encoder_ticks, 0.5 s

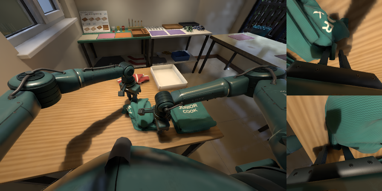R joints 80 41 -106 122 -110 75 -4, 339 -131 816, 2 0 -100, 100 -1 2, 44. L joints 84 4 -102 61 93 -73 15, 528 -22 841, 0 -8 -100, 68 73 -6, 29. Torso joints 379. Base. Head -10 46. Camera 107 -14 1308, 68 -12 -72, -17 -99 0
2960,2511,838,3441,794,2904,2001,44,3005,2092,890,2746,3108,1217,2217,29,379,0,0,2048,1935,2572

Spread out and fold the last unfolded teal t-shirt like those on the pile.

2953,2509,836,3426,800,2895,1989,37,3005,2090,891,2742,3109,1216,2214,26,378,0,0,2048,1935,2573
